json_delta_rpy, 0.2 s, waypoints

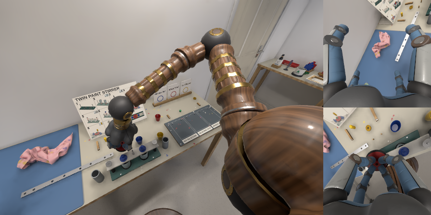R 499 -29 197, 22 13 -97, -94 -23 -24, 18, tips 0 -20 178, 18 0 178, 0 18 178, -19 0 178. L 556 536 310, 66 -53 -54, -56 -82 12, 195, tips 0 110 179, 110 0 179, 0 -110 179, -110 0 179. Base. Camera 108 -38 754, 64 -35 -68, -48 -88 0

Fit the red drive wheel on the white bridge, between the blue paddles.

{"right": {"position": {"x": -9.9, "y": -10.9, "z": -2.3}, "rotation": {"roll": -3.3, "pitch": 2.4, "yaw": 8.0}, "grip": 0.01, "thumb": {"thumb_x": 0.0, "thumb_y": 16.0, "thumb_z": -9.0}, "index": {"index_x": -20.0, "index_y": -6.0, "index_z": -12.0}, "middle": {"middle_x": 2.0, "middle_y": -18.0, "middle_z": -11.0}, "ring": {"ring_x": 22.0, "ring_y": 0.0, "ring_z": -13.0}}, "left": {"position": {"x": -0.5, "y": 0.8, "z": -0.2}, "index": {"index_x": 0.1, "index_y": 0.0, "index_z": 0.0}, "middle": {"middle_x": 0.0, "middle_y": -0.1, "middle_z": -0.1}, "ring": {"ring_x": -0.1, "ring_y": 0.0, "ring_z": 0.0}}}
